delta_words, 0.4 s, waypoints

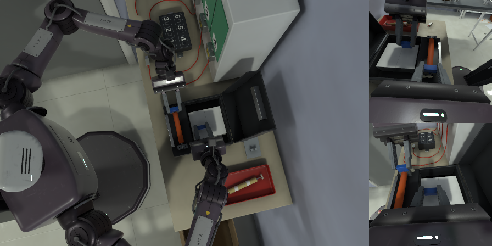R 76 1157 176, -17 57 80, 98 0 21, 31. L -21 1148 245, 18 56 -81, -98 1 -22, 31. Base. Camera 1248, 1 99 16, 100 -1 0

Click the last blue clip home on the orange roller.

R left 47 up 30 near 46 ccw 1 close 31 L left 1 down 21 tipaway 1 tipleft 1 close 31 B500500500
